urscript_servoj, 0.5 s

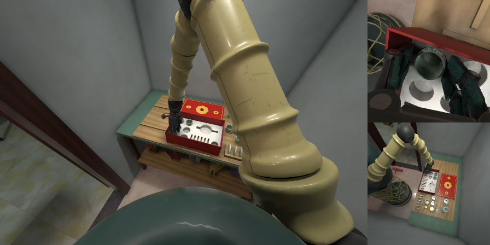R joints 131 -7 7 109 14 -31 -61, 648 -88 82, -18 11 -98, 83 -52 -21, 58. Torso joints 643. Base. Head -14 47. Camera 128 -20 732, 67 -17 -73, -25 -97 0
servoj([2.2854, -0.1224, 0.1214, 1.9052, 0.2478, -0.5445, -1.0633])
rq_move(122)
set_torso([0.643])
set_base([0.000, 0.000, 0.0000])
set_head([-0.2492, 0.8128])

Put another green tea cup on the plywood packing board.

servoj([2.2861, -0.1224, 0.1216, 1.9068, 0.2479, -0.5428, -1.0635])
rq_move(159)
set_base([0.000, 0.000, 0.0002])
set_head([-0.2464, 0.8128])
